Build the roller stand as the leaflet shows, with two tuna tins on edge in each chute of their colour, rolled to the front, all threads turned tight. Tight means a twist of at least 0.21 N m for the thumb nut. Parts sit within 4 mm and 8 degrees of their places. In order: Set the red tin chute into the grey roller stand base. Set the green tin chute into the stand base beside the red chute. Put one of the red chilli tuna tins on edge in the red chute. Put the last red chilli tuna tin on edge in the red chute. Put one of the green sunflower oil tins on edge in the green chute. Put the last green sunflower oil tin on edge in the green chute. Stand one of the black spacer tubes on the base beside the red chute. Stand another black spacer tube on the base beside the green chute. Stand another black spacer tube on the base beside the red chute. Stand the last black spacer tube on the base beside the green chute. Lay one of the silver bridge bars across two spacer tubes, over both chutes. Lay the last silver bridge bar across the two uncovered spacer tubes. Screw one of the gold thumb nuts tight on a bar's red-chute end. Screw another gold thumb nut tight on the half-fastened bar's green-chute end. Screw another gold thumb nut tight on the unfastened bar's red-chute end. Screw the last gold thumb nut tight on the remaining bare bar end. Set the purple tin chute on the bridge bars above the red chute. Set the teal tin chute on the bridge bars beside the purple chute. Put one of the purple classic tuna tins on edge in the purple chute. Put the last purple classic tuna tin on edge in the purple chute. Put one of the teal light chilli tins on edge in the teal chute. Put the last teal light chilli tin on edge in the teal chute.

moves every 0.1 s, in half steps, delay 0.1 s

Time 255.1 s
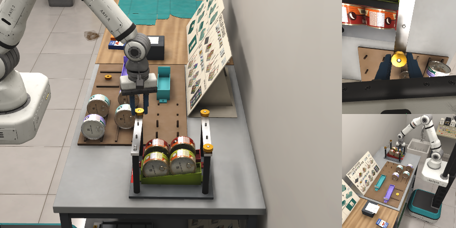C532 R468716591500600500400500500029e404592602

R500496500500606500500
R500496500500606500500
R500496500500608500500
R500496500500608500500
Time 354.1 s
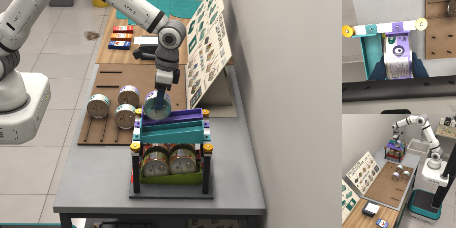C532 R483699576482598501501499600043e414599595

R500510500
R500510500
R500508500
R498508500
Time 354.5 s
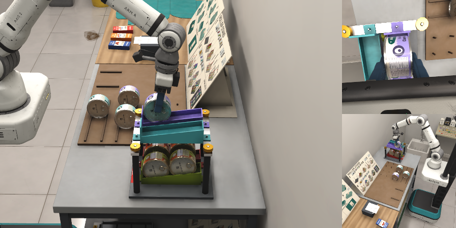C532 R483701576482598501501499600043e415600595

R498510500
R500510500
R500508500
hold
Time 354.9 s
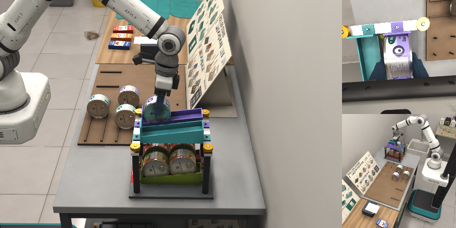C532 R483703576482598501501499600043e415600595

R500498500
hold
hold
hold
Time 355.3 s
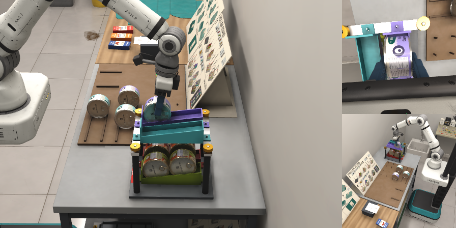C532 R483703576482598501501499600043e415600595

hold
hold
R498500500500500500510
R498500500500500500509
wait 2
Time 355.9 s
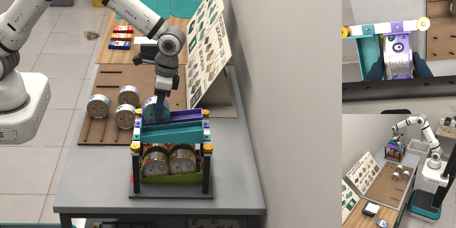C532 R483703576482598501501499600052e415600595

hold
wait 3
R500474500
R500444500
R498418502
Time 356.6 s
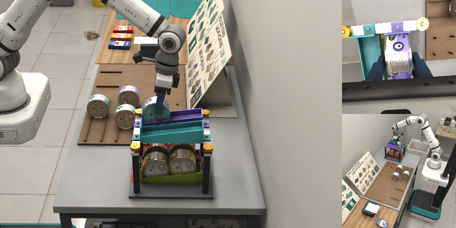C532 R483698576482598501501499600052e413599596

R497412510
R489446541500500498500
R479490572500500496500
R472524588500500496500
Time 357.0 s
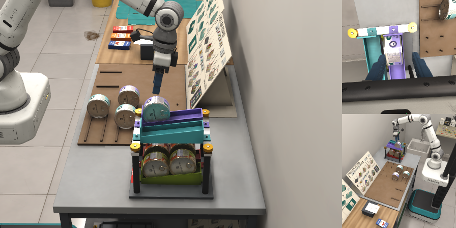C532 R480686584484599501501500600052e406593600

R470540592500500496505
R472550592502500496500
R472550592502500496500
R470550592500500494500
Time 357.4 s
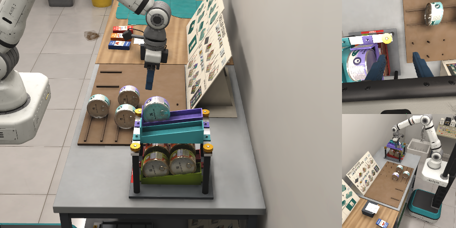C532 R474696604487599501501500600057e403590608

R470548592500500494500
R470548592502500496500
R472548592502500496500
R472548592502500494500
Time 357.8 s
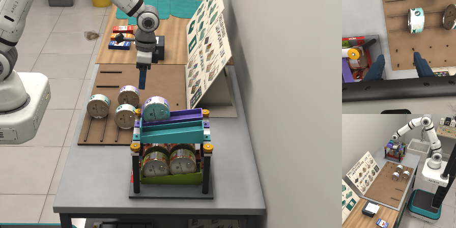C532 R468707624491600500501500600057e402590616

R470548592502500494500
R470548592502500496500
R472548592500500496500
R472550592500500496500
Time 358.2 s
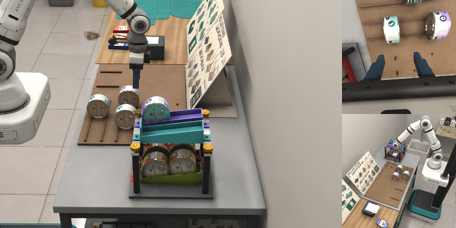C532 R461718644494600500501500600057e404592626

R470548592502500494500
R470548590502500494500
R474546586502498496500
R481536568502498498500
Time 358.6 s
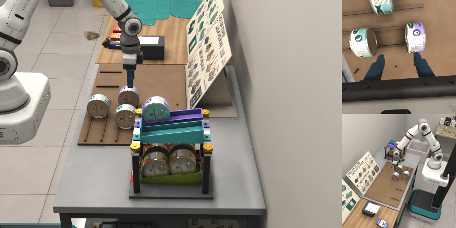C532 R455729663498600500501500600057e406597638

R485524547502500498500
R492510523
hold
R500500500
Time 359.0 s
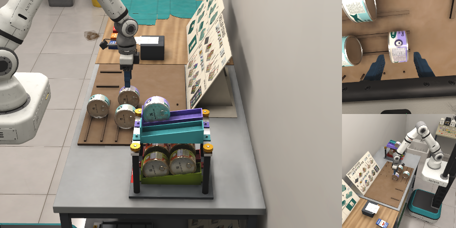C532 R453732670499600500501500600057e407598642

hold
R500504500
R502524498
R502546498
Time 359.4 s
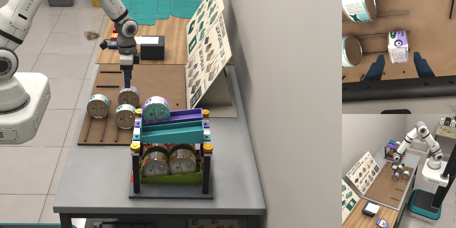C532 R453734670499600501501499600057e408600642

R502558500
R500556500
R498540500
R498524498
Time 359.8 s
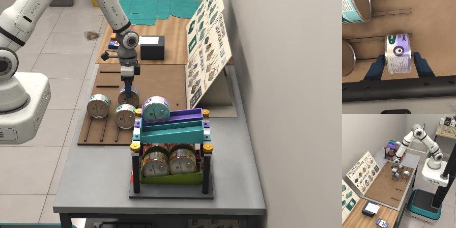C532 R453745670499600500501500600057e415606646

R500510500500500498500
R500502500
hold
R500498500500500500479
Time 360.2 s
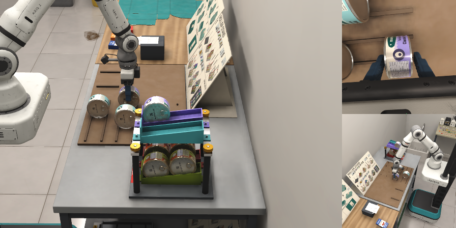C532 R453747670500600500501500600057e415607647

hold
R500500500
hold
hold
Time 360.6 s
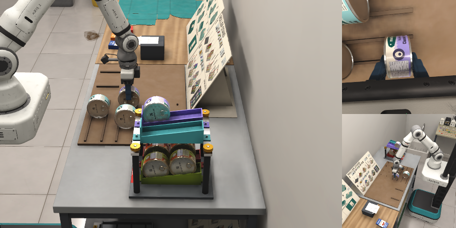C532 R453747670500600500501500600043e415607647

hold
R500474500
R500446500500500500504
R500418498
R500400498
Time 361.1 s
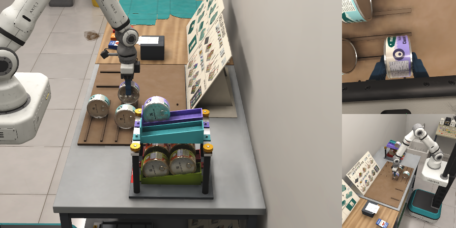C532 R453736669500600500501500600043e409601643

R502392496
R505392492
R512396477
R521404460
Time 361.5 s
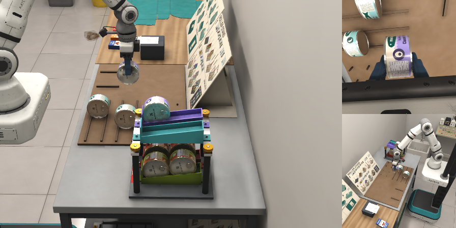C532 R454713667500600500501500600043e397590634

R532418442
R537432429
R543444421
R546454415
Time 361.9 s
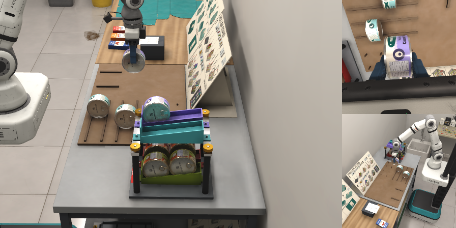C532 R462698653499600501501499600043e392586625

R548458412
R548460410
R548464408
R548468408
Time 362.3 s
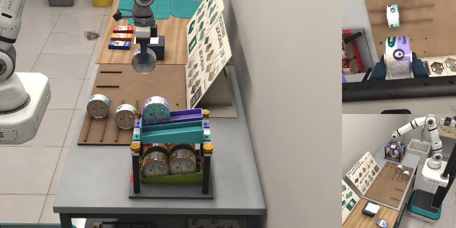C532 R473689633499600501501499600043e394586618

R548472408
R548476408
R550480406
R550484406
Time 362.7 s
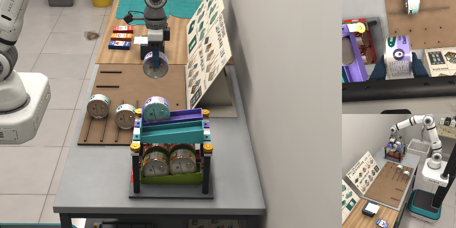C532 R484684613499600501501499600043e399589611

R550488406
R550490406
R550492406
R550496406
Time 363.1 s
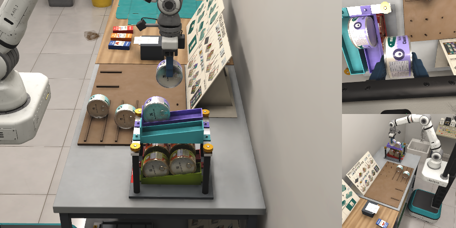C532 R495682593499600501501499600043e408594604

R548500410
R540506419
R526532446
R514554473
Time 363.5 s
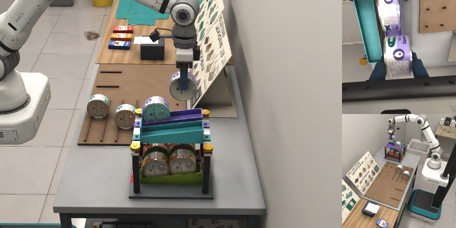C532 R504685576499600501501499600043e417602596

R506548494498500500500
R500530500
R498514502
R498508500
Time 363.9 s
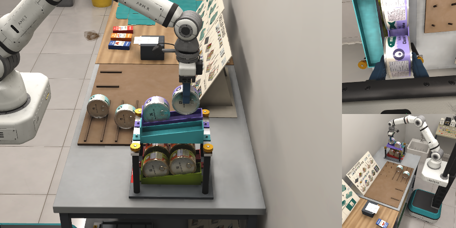C532 R504693575499600500501500600043e420604595

hold
hold
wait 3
R500500502
R498506502
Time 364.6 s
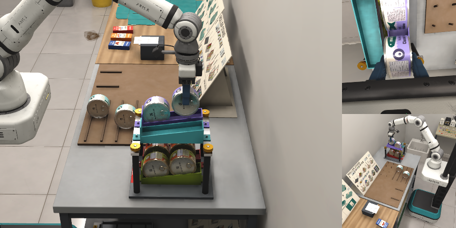C532 R505693575499600500501500600043e420604595

R498510502500502500500
R500510500
R500508500
R500508500
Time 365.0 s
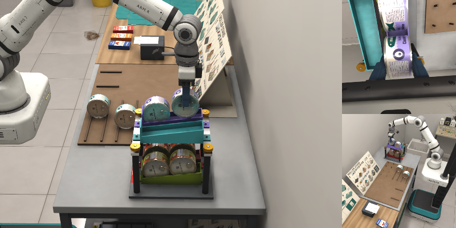C532 R505696576499600500502500600043e421605595

R498508500
R498510500
R498510500
R500508500
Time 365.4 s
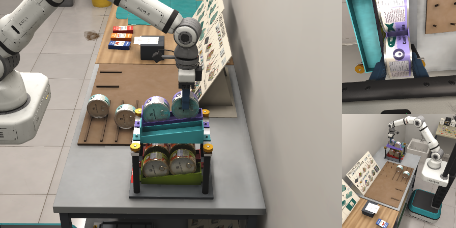C532 R504698576499600500502500600043e421605595

R500508500
R500508500
R500506500
R500504500
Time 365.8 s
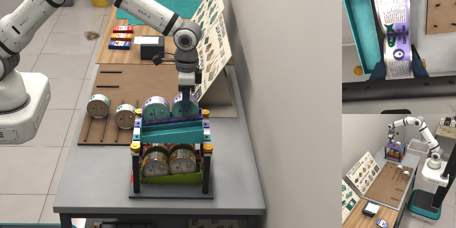C532 R504700576499600500502500600043e422606595

R500498500
hold
hold
hold
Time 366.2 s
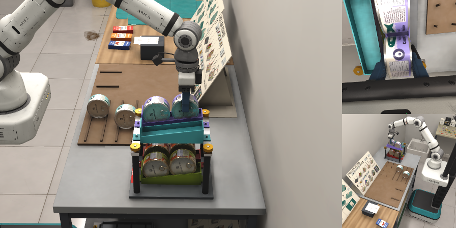C532 R504700576499600500502500600043e422606595

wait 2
R500500500500500500510
R500500500500500498509
hold
R500500500500500500500
hold
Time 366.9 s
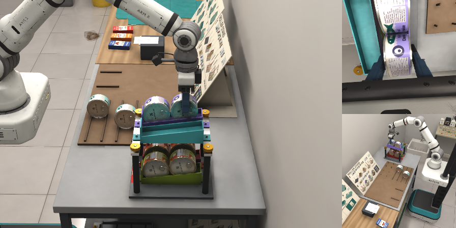C532 R505700576500600500502500600052e422606595

hold
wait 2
R500474500
R498444500
R496418502
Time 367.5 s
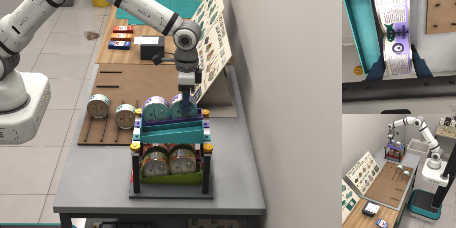C532 R505696575500600500502500600052e420604595

R491412509
R472444530
R448488552
R434522565
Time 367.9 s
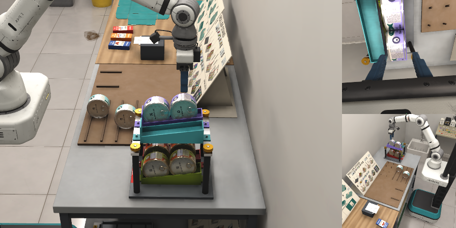C532 R500683580500600500501500600052e412597599

R431538567500500500505
R431546569
R431546569
R431546569
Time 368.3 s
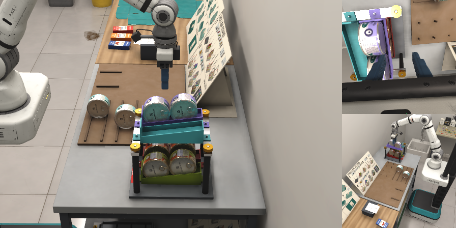C532 R485691594500600500502500600057e402590605

R431546569
R431548569
R431546569
R431546569
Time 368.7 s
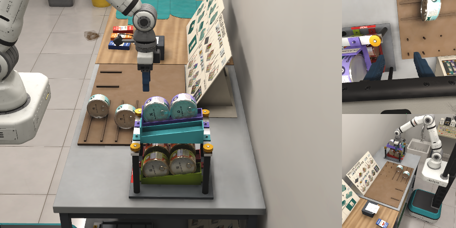C532 R470702609500600500502500600057e395587611

R431546569
R431546569
R431546569502498500500
R431548569
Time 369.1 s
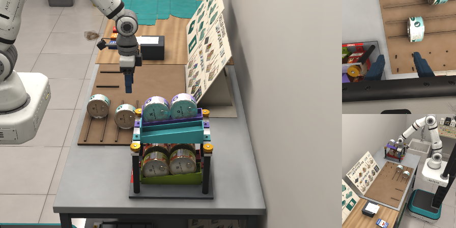C532 R454712624500600500501500600057e392585617

R431548569
R431546569
R431546569
R433546567
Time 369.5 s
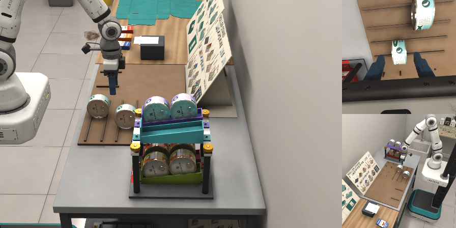C532 R439722639500600500501500600057e392586624

R436544563
R449534550
R464524535
R481512519
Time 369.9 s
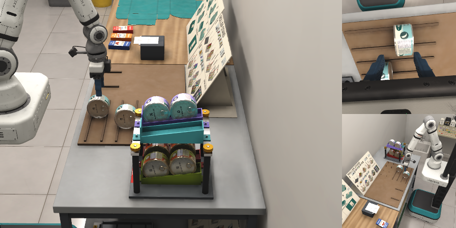C532 R427731651500600500501500600057e393588633

hold
hold
hold
hold
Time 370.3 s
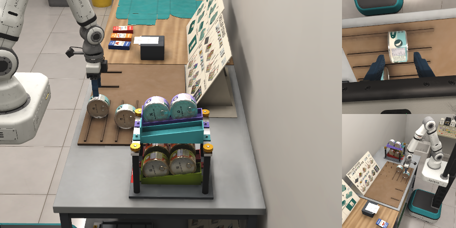C532 R425732652500600500501500600057e393588633

R502524498500500502500
R502548498
R502560500
R500558500
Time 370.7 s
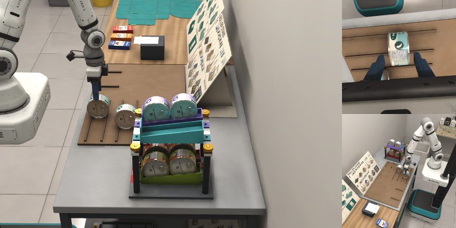C532 R425740652499600500501500600057e401594638

R498542498
R500522500
R500508500
R500502500
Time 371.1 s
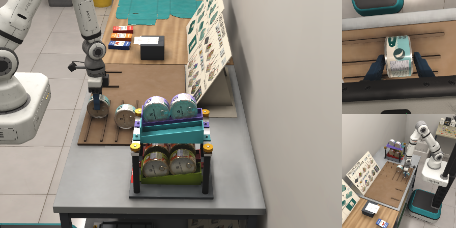C532 R425746652499600500501500600057e406598641

hold
R500500500500500500479
hold
hold
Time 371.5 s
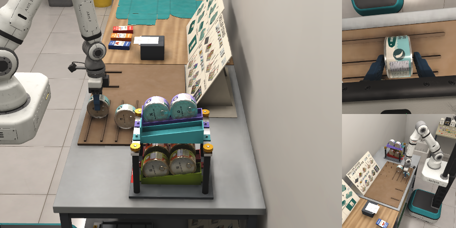C532 R425747652499600500501500600055e407598641

hold
hold
hold
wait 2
R500474500500500500504
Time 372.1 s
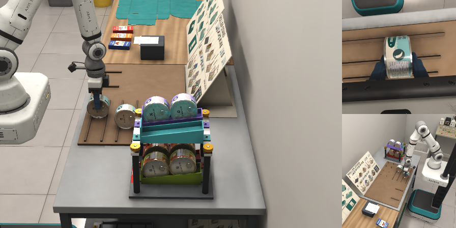C532 R425747652499600500501500600043e407598641

R502444498
R503416492
R509402483
R522404464
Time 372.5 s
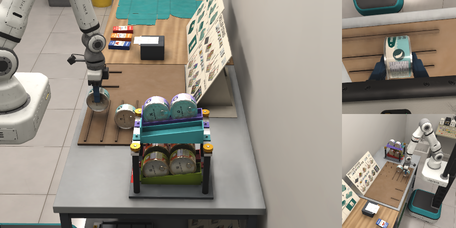C532 R426733651499600500501500600043e393588632

R534414445
R542422435
R543426431
R543428429
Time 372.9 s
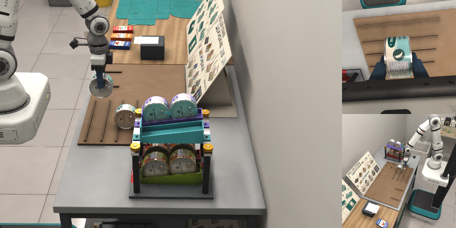C532 R434713638499600501501499600043e380582619

R543428427
R543428427
R545428429
R547432427
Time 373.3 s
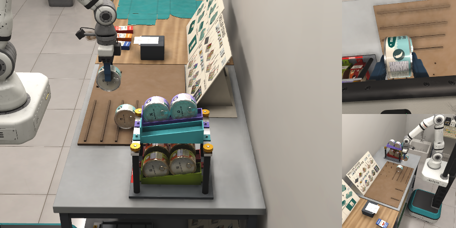C532 R442699624499600501501499600043e373580613

R547438423
R548444418
R550448416
R554458414
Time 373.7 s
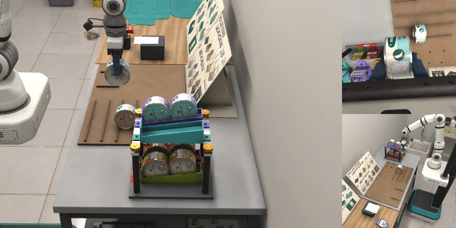C532 R453686607499600501501499600043e375580610

R556466412
R556474408
R556480408
R556488408
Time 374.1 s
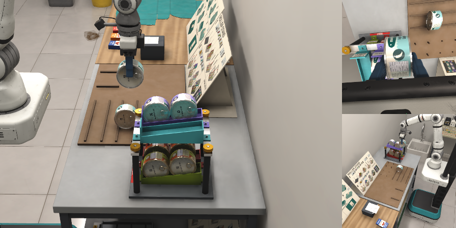C532 R465679588499600501501499600043e384583604

R555492406
R555494406
R554500410
R545524427
